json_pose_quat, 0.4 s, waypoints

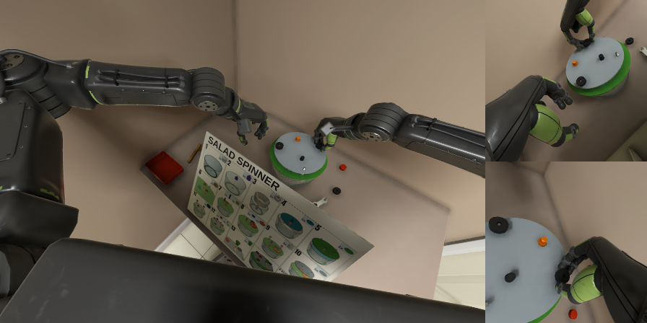R 505 -192 141, -1 1 -100, 96 27 -1, 17, tips 14 30 124, 24 63 126, 6 62 125, -10 42 56, -22 41 51. L 452 36 196, 1 0 -100, -67 74 -1, 34, tips 15 -23 124, 23 -71 125, 6 -71 125, -10 -40 66, -21 -39 60. Base. Head 9 56. Camera 94 9 603, 55 8 -83, 15 -99 0
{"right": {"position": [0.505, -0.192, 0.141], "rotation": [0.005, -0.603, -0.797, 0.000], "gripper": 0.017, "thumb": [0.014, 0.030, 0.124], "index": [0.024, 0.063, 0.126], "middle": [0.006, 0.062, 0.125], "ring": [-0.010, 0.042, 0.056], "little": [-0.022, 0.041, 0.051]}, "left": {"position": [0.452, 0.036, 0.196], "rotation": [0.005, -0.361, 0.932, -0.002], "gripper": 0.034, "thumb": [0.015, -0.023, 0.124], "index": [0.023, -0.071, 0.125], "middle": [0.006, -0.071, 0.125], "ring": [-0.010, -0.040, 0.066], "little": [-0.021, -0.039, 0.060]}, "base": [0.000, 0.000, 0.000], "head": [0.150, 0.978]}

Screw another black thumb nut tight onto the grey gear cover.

{"right": {"position": [0.506, -0.191, 0.142], "rotation": [0.004, -0.858, -0.513, -0.002], "gripper": 0.003, "thumb": [0.017, 0.050, 0.118], "index": [0.022, 0.053, 0.122], "middle": [0.006, 0.053, 0.121], "ring": [-0.011, 0.042, 0.056], "little": [-0.021, 0.041, 0.051]}, "left": {"position": [0.452, 0.037, 0.196], "thumb": [0.016, -0.023, 0.124]}, "head": [0.156, 0.977]}
